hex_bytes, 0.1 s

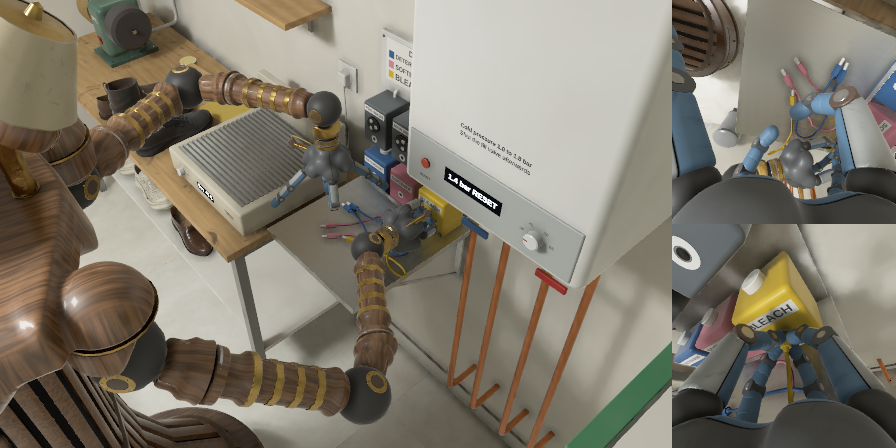R 192 1201 1238, 58 36 73, -12 93 -36, 7, tips 0 -10 175, 14 4 177, 1 17 179, -13 0 177. L -61 1104 1218, 0 100 -1, -19 1 98, 29, tips 0 24 163, 146 0 157, 0 -24 163, -146 0 158. Base. Camera 2115, -3 70 71, 100 4 0

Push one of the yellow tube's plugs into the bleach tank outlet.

800800800800800800FFF8007F2814800800800800800800800800800800800800800800800DB0800800800800800800800800800800800800800800800
